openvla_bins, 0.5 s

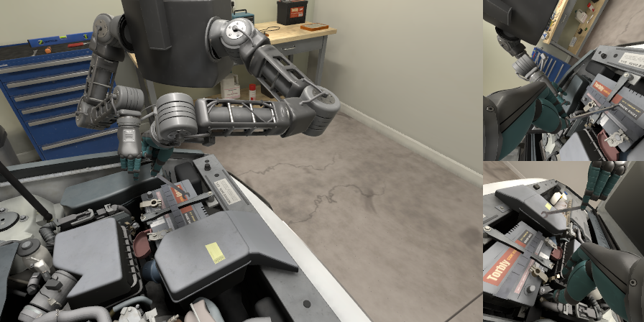R -326 34 858, -15 83 54, 27 56 -78, 22, tips 15 21 124, 15 73 126, 6 44 74, -10 40 66. L -221 23 697, -38 83 42, 35 54 -76, 0, tips 16 -41 124, 17 -52 124, 7 -45 63, -10 -43 56. Base. Camera 849, -3 -80 -60

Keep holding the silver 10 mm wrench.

128 128 128 128 128 128 60 128 128 128 128 128 128 128 128 128 128 128 128 128 128 128 128 128 128 0 129 129 128 129 129 127 128 128 128 128 128 128 128 128 128
